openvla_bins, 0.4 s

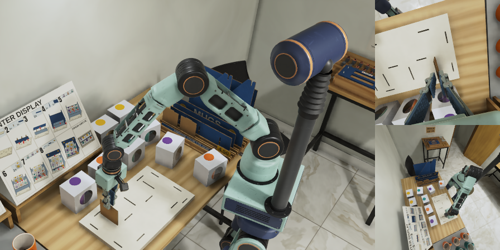R -282 279 1657, -15 73 66, -59 47 -66, 12. Base. Camera 1388, 9 -76 -64

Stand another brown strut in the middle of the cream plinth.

155 81 143 128 129 127 22 128 128 128
